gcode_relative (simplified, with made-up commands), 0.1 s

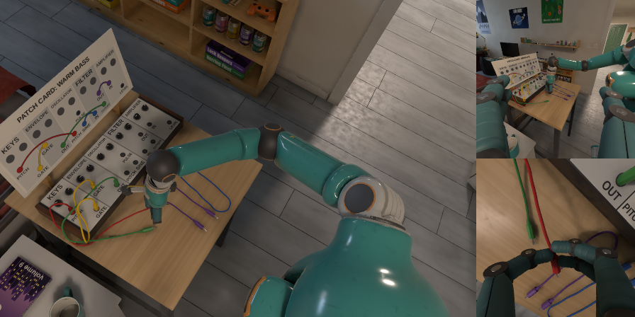R 490 -188 51, 11 6 -99, 55 -84 1, 1, tips 0 -12 128, 12 2 130, -12 10 130. L 327 208 350, 28 -96 -7, -96 -28 -2, 126, tips 0 75 145, 12 -74 147, -12 -74 147. Base. Camera 286 175 1071, 3 -51 -86, -93 -33 15

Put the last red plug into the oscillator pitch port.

T1 G91 G1 X7.1 Y-5.1 Z8.9 A3.9 B-7.2 C1.3 S0.0
